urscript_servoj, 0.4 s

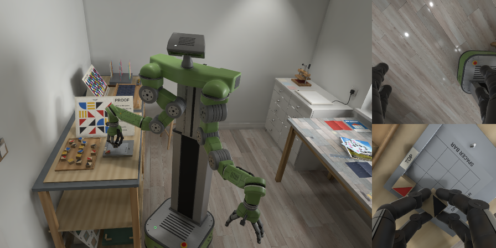R joints 74 -64 91 76 135 127 -111, 155 -449 79, 0 -1 -100, -99 14 0, 5, tips 19 -11 146, 18 10 146, -18 10 145, -18 -9 146. L joints 51 -12 76 49 118 150 157, 346 533 140, 0 0 -100, 0 -100 0, 126, tips 18 74 147, 18 -74 147, -18 -74 147, -18 74 147. Torso joints 723. Base. Camera 1140 673 1094, -74 -44 -50, -53 84 5
servoj([1.2840, -1.1206, 1.5799, 1.3245, 2.3528, 2.2182, -1.9305]) # right
rq_move(245) # right
set_thumb([0.019, -0.011, 0.146]) # right
set_index([0.018, 0.010, 0.146]) # right
set_middle([-0.018, 0.010, 0.145]) # right
set_ring([-0.018, -0.009, 0.146]) # right
servoj([0.8988, -0.2065, 1.3311, 0.8552, 2.0638, 2.6151, 2.7367]) # left
rq_move(0) # left
set_thumb([0.018, 0.074, 0.147]) # left
set_index([0.018, -0.074, 0.147]) # left
set_middle([-0.018, -0.074, 0.147]) # left
set_ring([-0.018, 0.074, 0.147]) # left
set_torso([0.723])
set_base([0.000, 0.000, 0.0000])

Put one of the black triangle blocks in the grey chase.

servoj([1.2763, -1.1468, 1.5874, 1.3345, 2.3482, 2.2222, -1.9658]) # right
rq_move(255) # right
set_thumb([0.019, -0.002, 0.142]) # right
set_index([0.018, -0.003, 0.140]) # right
set_middle([-0.018, 0.001, 0.141]) # right
set_ring([-0.018, 0.004, 0.140]) # right
servoj([0.8995, -0.2052, 1.3308, 0.8536, 2.0642, 2.6158, 2.7358]) # left
